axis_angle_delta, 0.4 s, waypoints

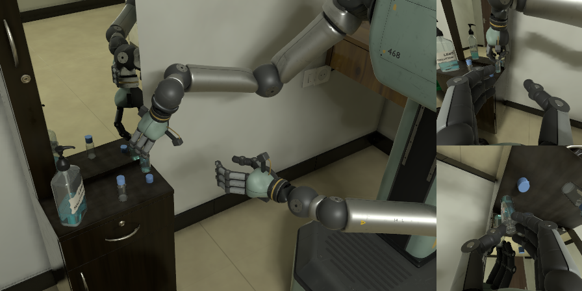R 628 -459 90, 20 -37 -91, 88 47 1, 12, tips 0 -13 143, 23 12 146, 0 17 147, -23 11 145. L 494 -212 135, 27 -96 -8, -96 -27 0, 50, tips 0 35 145, 23 -33 147, 0 -33 147, -23 -33 147. Camera 1048 550 896, -45 -67 -59, -84 54 3

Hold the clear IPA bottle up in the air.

right position: 0.0 0.0 0.0; rotation: -0.78 0.34 0.53 0.1; gripper: 0.0; thumb: 0.0 0.6 -0.2; index: 0.0 -0.3 -0.1; middle: 0.0 -0.9 -0.3; ring: 0.0 -0.1 -0.1
left gripper: 5.0; thumb: 0.0 0.0 0.0; index: 0.0 0.0 0.0; middle: 0.0 0.0 0.0; ring: 0.0 0.0 0.0
